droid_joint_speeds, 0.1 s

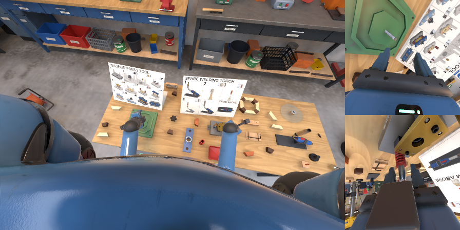R joints 8 -9 96 -28 -58 -132, 468 -363 93, 43 -47 -77, 74 67 0, 43. L joints 11 -24 116 0 -52 -80, 422 282 136, 63 12 -77, 71 31 63, 65. Torso joints 838. Base. Camera 92 10 923, 43 7 -90, 17 -99 0

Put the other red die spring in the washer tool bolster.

[-0.30, -0.46, 0.50, 0.26, 0.09, -0.46, 0.43, 0.00, 0.00, 0.00, 0.00, 0.00, 0.00, 0.31, 0.000, 0.000, 0.000, 0.00]
